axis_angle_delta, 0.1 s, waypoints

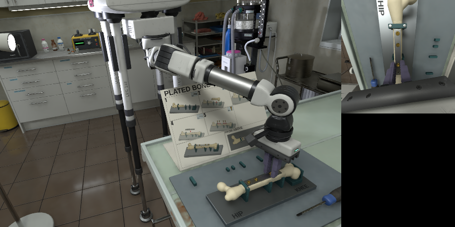R 906 56 88, 0 -1 -100, -99 -14 1, 13. Base. Camera 1256 -398 552, -82 35 -45, 43 90 -7

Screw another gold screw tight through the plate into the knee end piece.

position: 0.0 0.0 0.0; rotation: 0.01 0.00 1.00 16.6
base: 0.0 0.0 0.0
